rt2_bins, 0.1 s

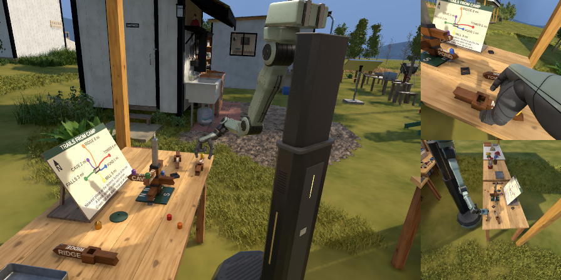R 569 18 82, -26 31 -91, 71 71 4, 39, tips 20 16 149, 20 96 150, 8 52 89, -13 48 80. Base. Camera -691 957 740, 74 -58 -33, -61 -79 5

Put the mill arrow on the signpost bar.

0 128 133 119 128 128 128 172 128 129 128 128 126 128 128 128 128 128 128 128 128 128 128
